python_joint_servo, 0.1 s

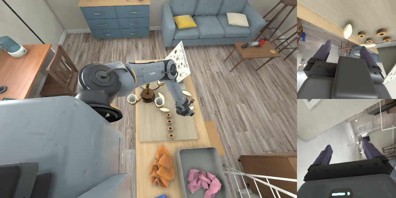R joints -21 138 -17 126 59 -50 24, 579 -396 1567, 98 -5 18, 19 24 -95, 94. L joints 60 37 -124 68 -12 -42 -34, 547 384 915, 57 31 -76, -48 88 0, 94. Torso joints 702. Base. Head 85 63. Camera 165 62 1815, 4 44 -89, 100 -9 0
right.servo_j([-0.374, 2.401, -0.301, 2.200, 1.029, -0.871, 0.420])
right.gripper.move(0.094)
left.servo_j([1.042, 0.637, -2.168, 1.182, -0.201, -0.725, -0.595])
left.gripper.move(0.094)
torso.move(0.702)
base.move(0.000, 0.000, 0.000)
head.move(1.483, 1.108)

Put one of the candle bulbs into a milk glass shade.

right.servo_j([-0.343, 2.417, -0.309, 2.203, 0.989, -0.871, 0.465])
left.servo_j([1.060, 0.653, -2.167, 1.214, -0.214, -0.736, -0.594])
torso.move(0.688)
head.move(1.481, 1.108)
